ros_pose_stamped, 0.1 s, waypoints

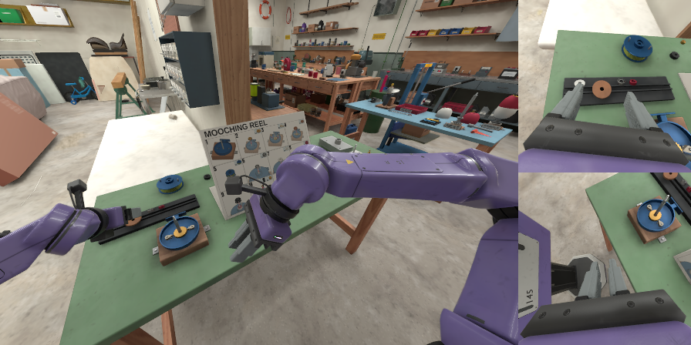R 333 -27 162, -1 58 -81, 100 1 0, 18. L 568 292 90, 74 6 -67, 7 -100 0, 75. Base. Camera 135 -21 495, 79 -20 -58, -25 -97 0
right_pose: {position: {x: 0.3330, y: -0.0274, z: 0.1623}, orientation: {x: -0.669, y: -0.677, z: -0.215, w: 0.220}}
right_gripper: {position: 0.0183}
left_pose: {position: {x: 0.5680, y: 0.2921, z: 0.0895}, orientation: {x: -0.912, y: -0.031, z: -0.409, w: 0.016}}
left_gripper: {position: 0.0748}
base: {forward: 0.0000, left: 0.0000, turn_left: 0.000}

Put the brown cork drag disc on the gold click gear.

right_pose: {position: {x: 0.3331, y: -0.0278, z: 0.1622}, orientation: {x: -0.669, y: -0.676, z: -0.217, w: 0.221}}
left_pose: {position: {x: 0.5741, y: 0.2949, z: 0.0825}, orientation: {x: -0.908, y: -0.007, z: -0.419, w: 0.004}}
base: {forward: -0.0008, left: 0.0000, turn_left: 0.000}
